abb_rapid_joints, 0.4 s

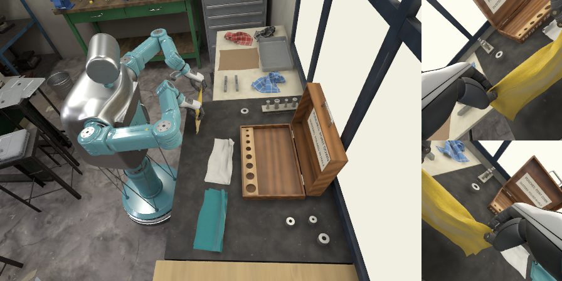R joints 106 5 -92 114 -122 98 -74, 437 52 133, 0 0 -100, 100 1 0, 0, tips 19 47 120, 25 61 126, 4 60 125. L joints 98 73 -83 143 57 -80 72, 435 256 133, 0 0 -100, -100 -1 0, 0, tips 16 -51 119, 17 -62 125, 4 -56 122. Torso joints 222. Base. Camera 675 -815 1005, -13 63 -77, 99 6 -12
T_ROB_R: MoveAbsJ [105.8,4.8,-91.7,113.6,-122.0,98.2,-73.6], vmax, fine, tool0;
T_ROB_R: g_MoveTo 0.0;
T_ROB_R: Set_thumb [18.8,46.9,120.5];
T_ROB_R: Set_index [24.6,60.9,125.6];
T_ROB_R: Set_middle [4.3,59.9,125.2];
T_ROB_L: MoveAbsJ [97.7,73.2,-83.4,142.8,56.7,-80.2,72.2], vmax, fine, tool0;
T_ROB_L: g_MoveTo 0.0;
T_ROB_L: Set_thumb [16.4,-51.4,119.2];
T_ROB_L: Set_index [16.8,-62.4,124.9];
T_ROB_L: Set_middle [4.0,-55.7,122.4];
Set_torso [222.3];
Set_base [0.0,0.0,0.0];

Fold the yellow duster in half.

T_ROB_R: MoveAbsJ [104.2,5.2,-94.0,109.7,-124.7,94.5,-76.2], vmax, fine, tool0;
T_ROB_R: Set_thumb [19.7,72.3,105.9];
T_ROB_R: Set_index [19.3,35.9,114.2];
T_ROB_R: Set_middle [4.7,47.2,119.1];
T_ROB_L: MoveAbsJ [97.6,71.2,-87.9,138.3,53.1,-76.4,71.7], vmax, fine, tool0;
T_ROB_L: Set_thumb [19.8,-74.0,105.4];
T_ROB_L: Set_index [20.1,-37.1,114.0];
T_ROB_L: Set_middle [4.7,-49.6,119.4];
Set_base [0.1,0.0,0.0];
